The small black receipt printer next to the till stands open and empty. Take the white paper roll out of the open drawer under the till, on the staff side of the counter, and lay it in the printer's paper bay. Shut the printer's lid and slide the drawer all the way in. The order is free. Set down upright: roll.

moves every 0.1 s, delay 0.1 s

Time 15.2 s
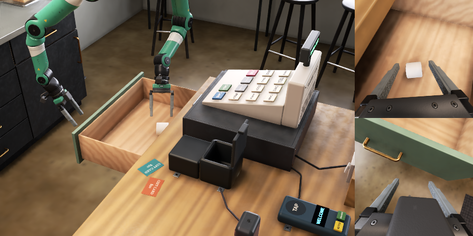C536 R381795660548587494487500401080e355681663 L476791660499582443400500503080e501710742

L500505500
hold
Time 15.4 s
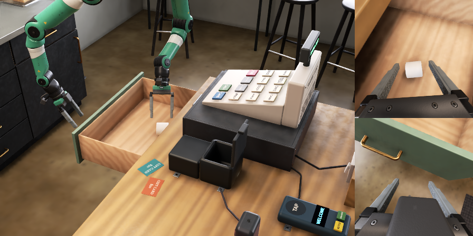C536 R381796660548587494487500401080e354681663 L476792660498582442400500503080e501711743

hold
hold
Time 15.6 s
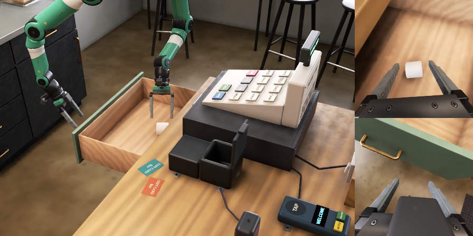C536 R381797660548587494487500401080e354682663 L476792660498582443400500503080e501711743

hold
L501503505
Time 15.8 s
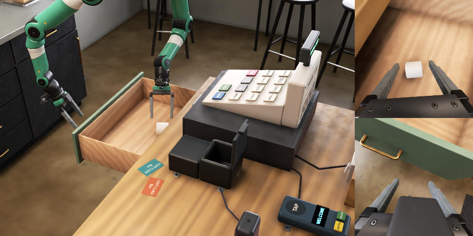C536 R381797660548587494487500401080e354682663 L476793660498582443400500503080e501711743

L502506509
L504515512500499500500
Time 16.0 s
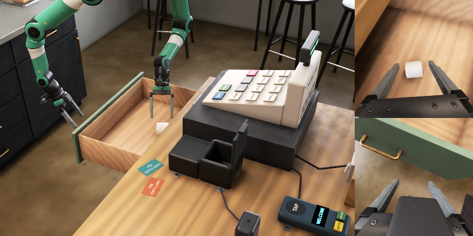C536 R381797659548587494487500401080e354682663 L477793661499582443400500503080e501711743

L504524510
L503533503
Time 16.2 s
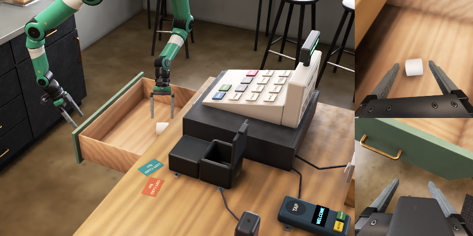C536 R381797660548587494487500401080e354682663 L477796663499582442400500502080e502711743

L501538496
L500536491
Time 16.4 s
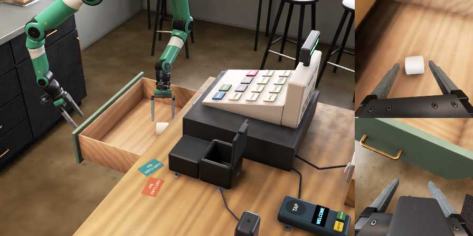C536 R381797660548587494487500401080e354682663 L478802662499582442400500502080e500712740

L500530490
L500522492
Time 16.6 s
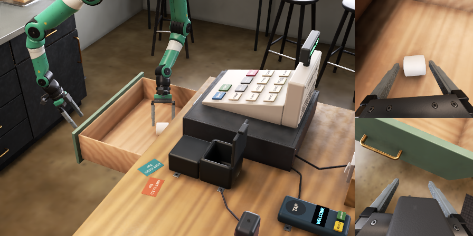C536 R381797659548587494487500401080e354682663 L478807661499582442400500502080e497714735

L500515494501500500472
L500509496
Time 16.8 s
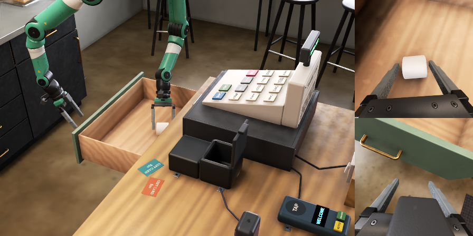C536 R381797659548587494487500401080e354682663 L478810660499582442400500502080e495714732

hold
hold
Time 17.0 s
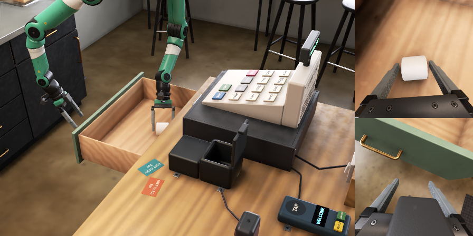C536 R381797659548587494487500401080e354682663 L478811659499582443400500502066e495714731

L500501500
hold
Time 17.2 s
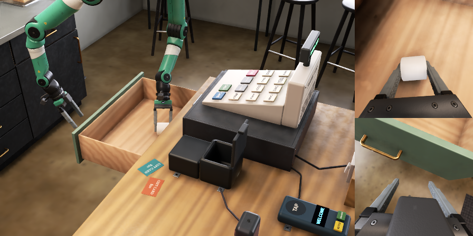C536 R381797660548587494487500401080e354682663 L478811659499582443400500502057e495714731

hold
hold
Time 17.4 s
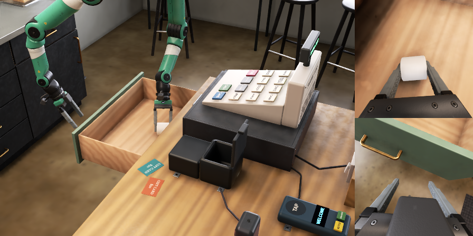C536 R381797660548587494487500401080e354682663 L478811659499582443400500502057e495714731

hold
hold
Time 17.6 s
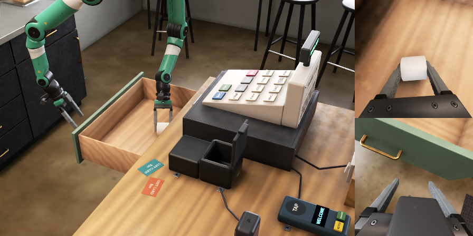C536 R381797660548587494487500401080e354682663 L478811659499582443400500502057e495714731

R500500500500500500460 L500498500
R501500500500500500460 L500494500
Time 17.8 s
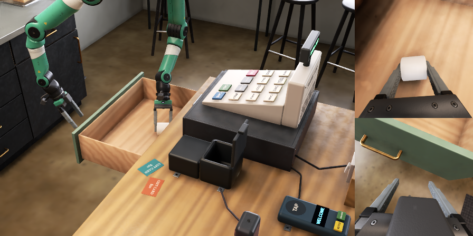C536 R381797659548587494487500401080e354682663 L478811659499582443400500502057e495714731

R501500500500500500460 L501486500499498500500
R501500500500500500460 L501477500499496500500
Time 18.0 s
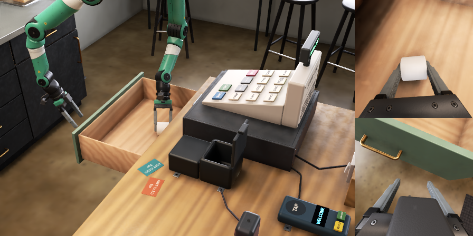C536 R381797659548587494487500401059e354682663 L478810659499582443400500501057e495714732

R501500500500500500460 L501465500499493500500
R501500500500500500460 L502454500499489500500
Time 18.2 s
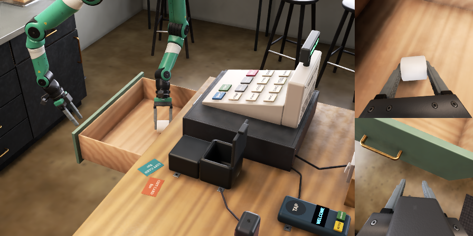C536 R381797659548587494487500401030e354682663 L478805659501582442400500498057e497714735

R500500500500500500470 L503444500499484500500
R500500500 L503438500498480500500
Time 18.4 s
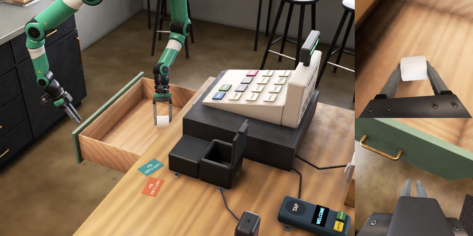C536 R381797659548587494487500401001e354682663 L478797659505582442400500491057e500713738

L503434500498477500500
L504432499498475499500
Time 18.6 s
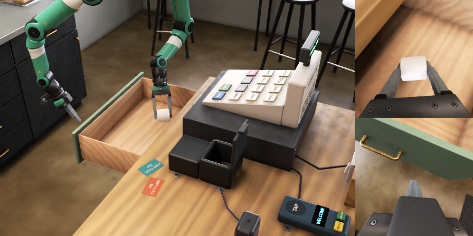C536 R381797660548587494487500401000e354682663 L479787659512581443402500479057e503712740

L504432497498475499500
L505432493497476499500
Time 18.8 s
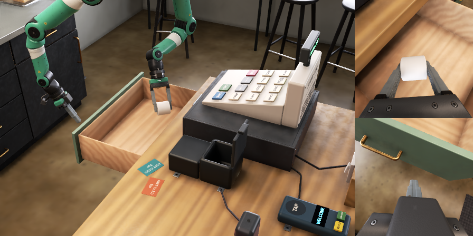C536 R381797659548587494487500401000e354682663 L479776659520581444406500466057e504712738

L506434486497479499500
L507437478497481498500
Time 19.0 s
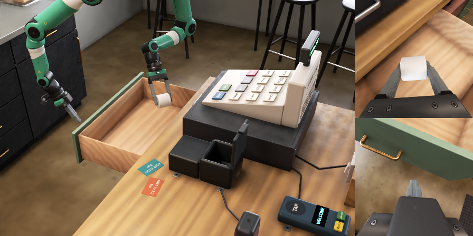C536 R381797659548587494487500401000e354682663 L480766657527580446411500455057e503713736

L510442469497482498500
L512446463497484497500
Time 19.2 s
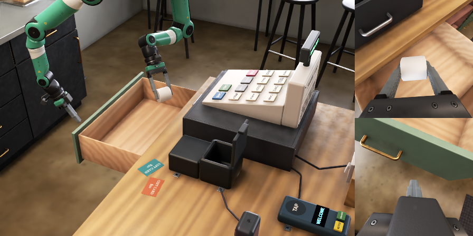C536 R381797660548587494487500401000e354682663 L481756653533579448415500447057e498714731

L514454462497486498500
L515462465498488498500
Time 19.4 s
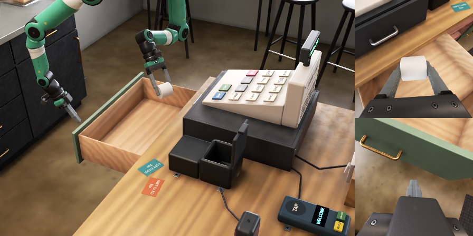C536 R381797659548587494487500401000e354682663 L483748647538578450420500440057e493715725

L512473473498491498500
L509482481499494499500
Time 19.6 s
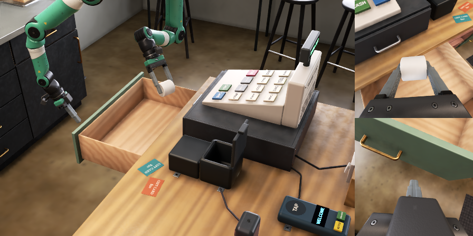C536 R381797659548587494487500401000e354682663 L485743642541577451424500436057e489715720

L506490489499496499500
hold
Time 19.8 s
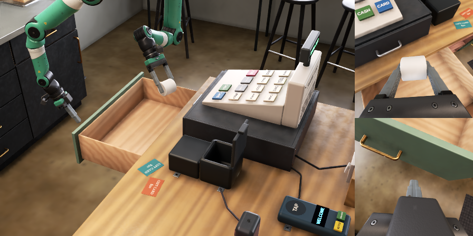C536 R381797659548587494487500401000e354682663 L486741640543577452425500434057e488715718

hold
hold
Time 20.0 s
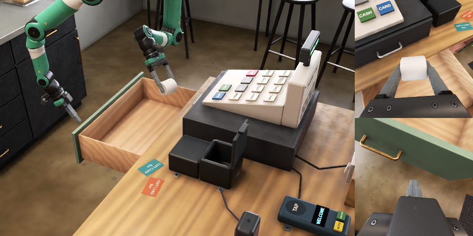C536 R381797659548587494487500401000e354682663 L487741639543576452426500433057e487715717

hold
B503498496
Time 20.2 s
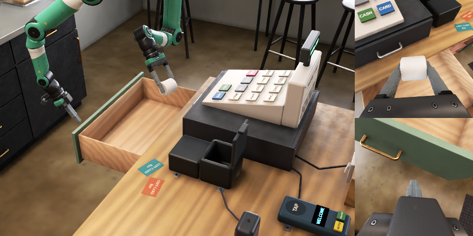C536 R381797659548587494487500401000e354682663 L487741639543576452426500433057e487715717

B513493485
L500499499 B526486469
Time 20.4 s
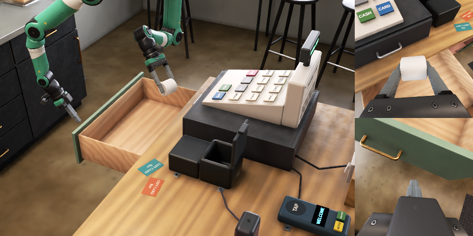C536 R381797659548587493485500401000e354682663 L486741637543576451425500434057e489715714

B538479454
B546474444
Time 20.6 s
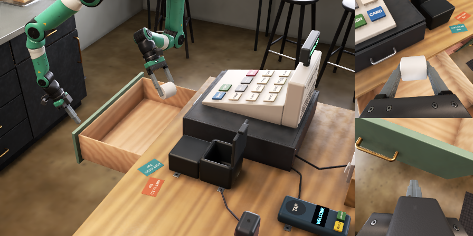C536 R382797655548587490479500402000e355682661 L485741626539576449420500439057e492715703

B550472439
B550472439
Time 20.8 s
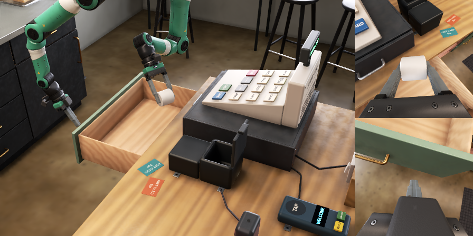C536 R382797649546587485470500405000e356682658 L482741611534576445415500447057e496715687

B545475445
B537480455
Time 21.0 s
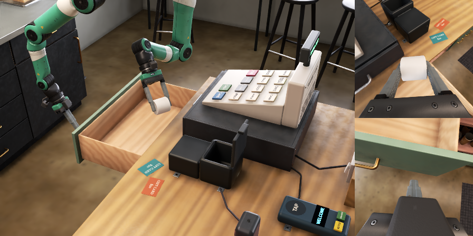C536 R381797644545587481462500408000e356682655 L478741597530576442411500454057e499715672

B525487469
B511494486
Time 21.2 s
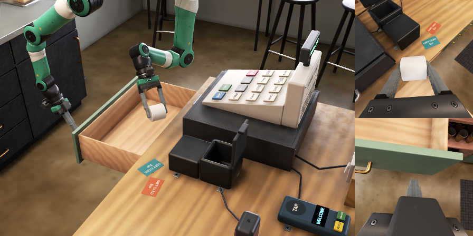C536 R381797641544587479457500410000e357682653 L475741589526576441409500459057e500715663

hold
hold
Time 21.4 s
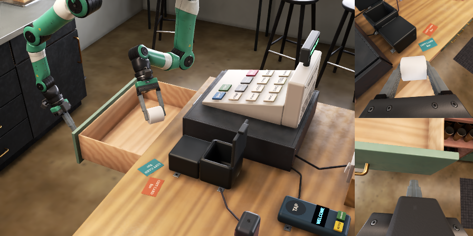C536 R381797641544587479456500410000e356682653 L475741588526576441408500460057e500715662

hold
hold
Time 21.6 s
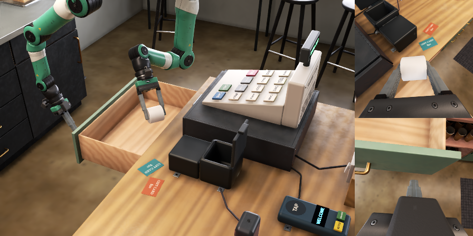C536 R381797641544587479457500410000e356682653 L475741589526576441409500460057e500715663

hold
L502497496500498500500
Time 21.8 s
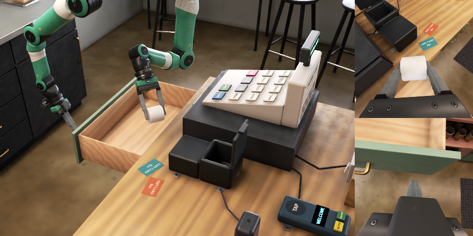C536 R381797641544587479457500410000e356682653 L475741589526576441409500460057e500715663

L504493490500496500500
L509488480500492500500
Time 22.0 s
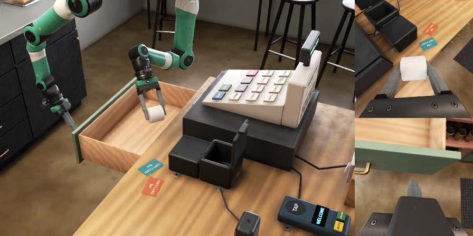C536 R381797641544587479457500410000e356682653 L475740588527576441409500458057e499715662

L514483471500489499500
L521480462500485499500
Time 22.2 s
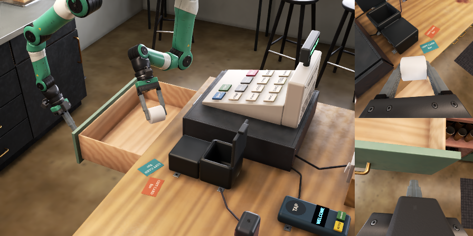C536 R381797641544587479457500410000e356682653 L477738584530576443411500453057e496714658

L528479456499482499500
L535481453500480500500
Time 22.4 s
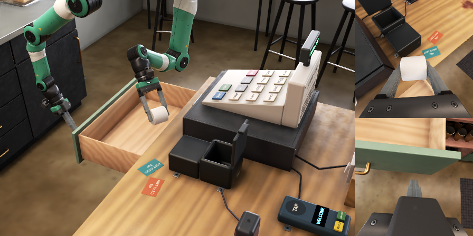C536 R381797641544587479457500410000e356682653 L481735577536576446416501446057e492713652

L540484453500479500500
L545487454500478501500
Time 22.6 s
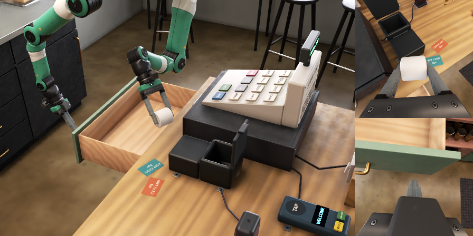C536 R381797641544587479456500410000e356682653 L487732570541577451423501436057e490710645

L549490457501478501500
L554492460501478502500
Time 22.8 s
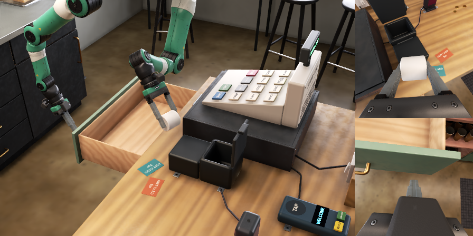C536 R381797641544587479456500410000e356682653 L494730563546577456431501428057e489708637

L557493464501479502500
L557494469501480503500
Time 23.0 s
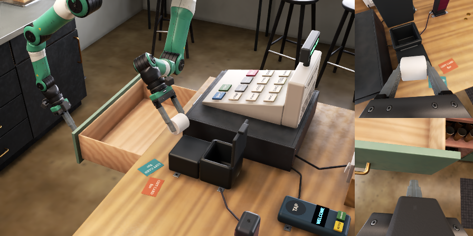C536 R381797641544587479456500410000e356682653 L503729556550578463440501420057e490704630

L553495475501483502500
L542496482500486502500
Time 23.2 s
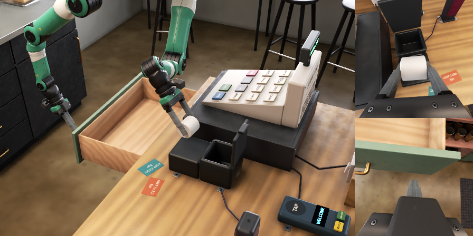C536 R381797641544587479456500410000e356682653 L511729552553579469449500414057e492701624

L530497488500490501500
L518498494
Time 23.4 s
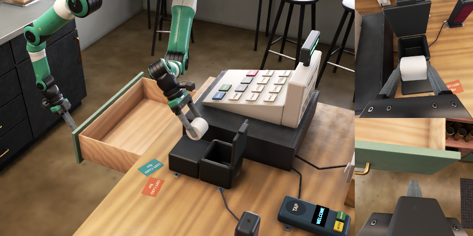C536 R381797641544587479457500410000e356682653 L517728550554580472454500411057e494699621

L509499497
hold
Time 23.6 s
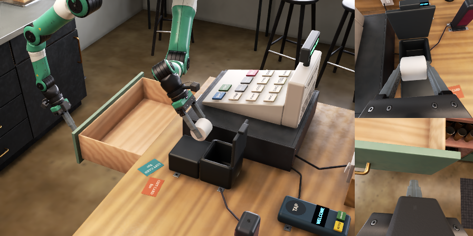C536 R381797641544587479457500410000e356682653 L519728549554580474456500410057e495699620

hold
L500500500
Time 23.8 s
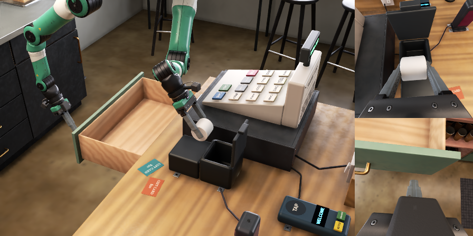C536 R381797641544587479457500410000e356682653 L519728549554580474456500410057e495699620

hold
L500500500
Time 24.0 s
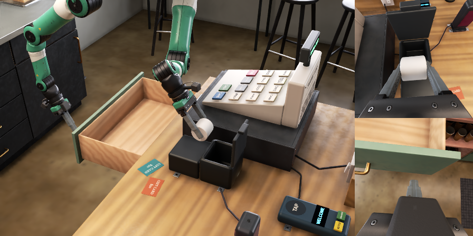C536 R381797641544587479457500410000e356682653 L519728549554580474456500410057e495699620

L504501498
L510503494500500501500
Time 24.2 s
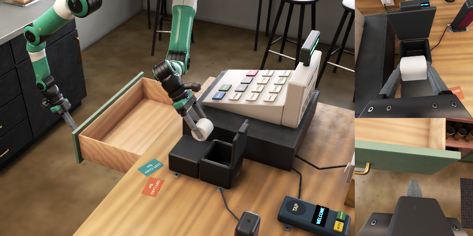C536 R381797641544587479457500410000e356682653 L520728549554580474456500410057e495699620

L522505489501500502500
L532508484
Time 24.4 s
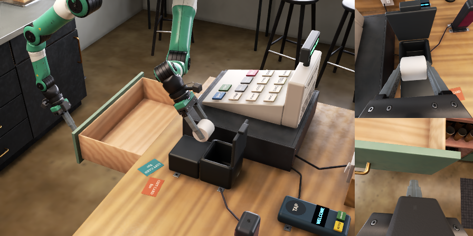C536 R381797641544587479457500410000e356682653 L522729547554580474457500410057e497698619

L538512480501501502500
L540516479501501502500
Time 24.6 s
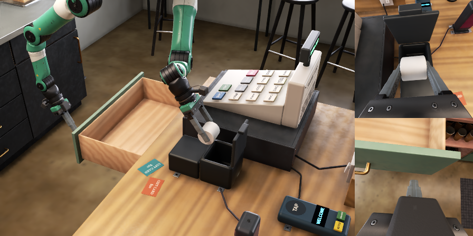C536 R381797641544587479457500410000e356682653 L528730544553581475456500410057e499697617

L534524483501500503500
L525532487501500503500
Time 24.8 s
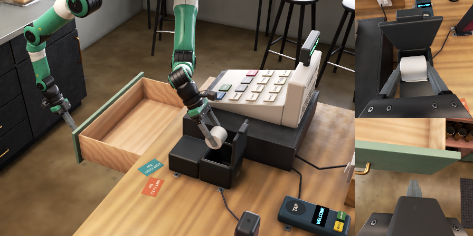C536 R381797641544587479457500410000e356682653 L534734541552582475456501410057e503695615

L515540492501500503500
L508545496
